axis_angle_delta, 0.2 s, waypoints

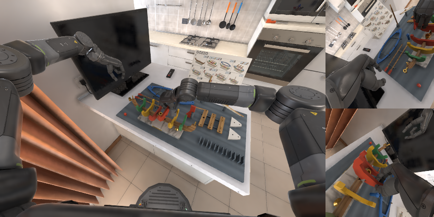R 501 -2 1035, 28 -14 -95, 44 90 0, 6, tips 15 36 124, 24 56 126, 6 57 125, -10 43 56, -22 42 51. L 636 294 1133, 0 -1 -100, -59 80 -1, 13, tips 15 -27 124, 16 -67 126, 6 -43 74, -10 -40 66, -22 -39 60. Base. Head 3 47. Camera 73 5 1483, 68 3 -73, 5 -100 0

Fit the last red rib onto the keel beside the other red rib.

right position: 0.0 -0.1 -0.1; rotation: 0.89 0.15 -0.43 0.6; gripper: 0.0; thumb: 0.1 0.9 -0.3; index: -0.1 -0.5 -0.1; middle: 0.0 -0.4 -0.1; ring: 0.0 0.0 0.0; little: 0.1 0.0 0.1
left position: 0.0 0.0 0.0; thumb: 0.0 0.0 0.0; index: 0.0 0.0 0.0; middle: 0.0 0.0 -0.1; ring: 0.0 0.0 0.0; little: 0.0 0.0 0.0
base: 0.0 0.0 0.0
head: -0.1 -0.1
